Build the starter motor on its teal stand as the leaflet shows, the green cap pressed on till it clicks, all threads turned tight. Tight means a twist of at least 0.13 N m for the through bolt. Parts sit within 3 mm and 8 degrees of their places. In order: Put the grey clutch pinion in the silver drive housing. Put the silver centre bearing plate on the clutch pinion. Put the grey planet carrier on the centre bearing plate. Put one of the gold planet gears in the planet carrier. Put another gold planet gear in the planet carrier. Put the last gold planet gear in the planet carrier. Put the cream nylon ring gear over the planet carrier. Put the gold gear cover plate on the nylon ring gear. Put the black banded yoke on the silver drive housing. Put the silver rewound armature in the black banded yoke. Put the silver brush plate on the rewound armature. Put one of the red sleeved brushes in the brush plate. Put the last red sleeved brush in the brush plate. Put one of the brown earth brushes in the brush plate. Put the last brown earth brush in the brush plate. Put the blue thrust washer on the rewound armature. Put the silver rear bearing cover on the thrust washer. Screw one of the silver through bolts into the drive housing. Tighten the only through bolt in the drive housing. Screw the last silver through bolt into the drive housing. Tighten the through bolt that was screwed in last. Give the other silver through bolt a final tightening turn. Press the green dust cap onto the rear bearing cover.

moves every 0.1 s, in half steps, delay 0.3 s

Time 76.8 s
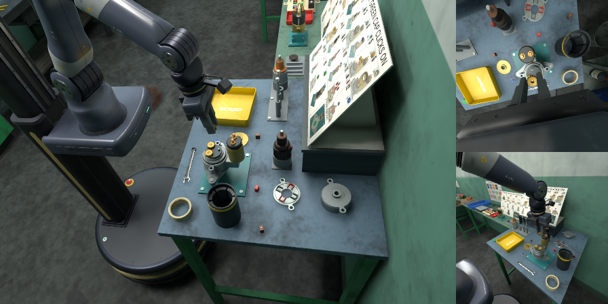C549 R477646397514599497481500402021e405541431

hold
R499508501
R499520501
R499538501
R497552500
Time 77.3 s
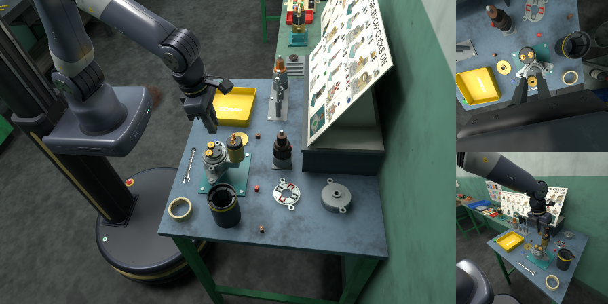C549 R477647397514599497481500402021e406541430

R499558499
R499558499
R499542501
R499524501
R497510500
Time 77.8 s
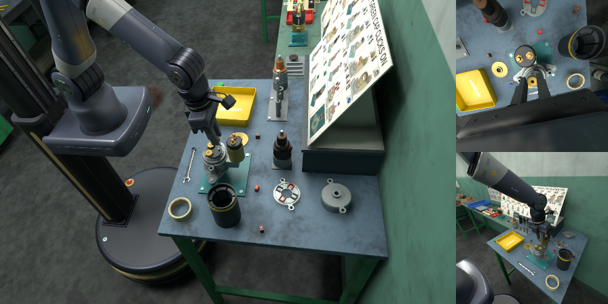C549 R477659397514599497481500402021e411544428

hold
hold
R500498500
hold
hold
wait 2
